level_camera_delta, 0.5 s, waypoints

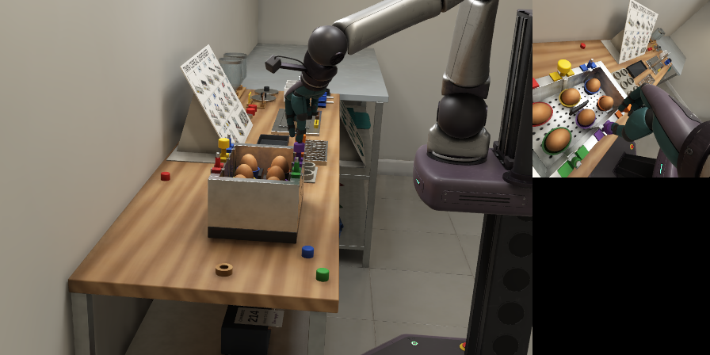R 77 399 1454, 0 100 0, -30 0 95, 15, tips 15 26 124, 15 68 126, 6 43 72, -10 40 63, -22 40 58. Base. Camera 593, 1 33 95, 100 -3 0

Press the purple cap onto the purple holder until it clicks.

R502520502500500500501t499500500i499500500m500500502r500500502l501499501 B500500500
